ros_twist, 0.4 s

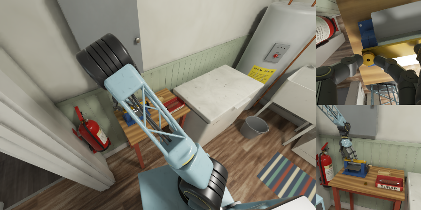R 702 275 161, 0 1 -100, 5 -100 -1, 20, tips 0 -22 174, 30 95 176, 0 21 178, -30 95 176. Camera 16 183 917, 64 -18 -75, -27 -96 0

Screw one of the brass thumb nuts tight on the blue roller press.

twist: {linear: {x: -0.001, y: 0.000, z: 0.001}, angular: {x: 0.00, y: 0.02, z: -0.61}}
gripper: {position: 0.003}
thumb: {thumb_x: 0.000, thumb_y: 0.000, thumb_z: 0.000}
index: {index_x: 0.000, index_y: 0.000, index_z: 0.000}
middle: {middle_x: 0.000, middle_y: 0.000, middle_z: 0.000}
ring: {ring_x: 0.000, ring_y: 0.000, ring_z: 0.000}
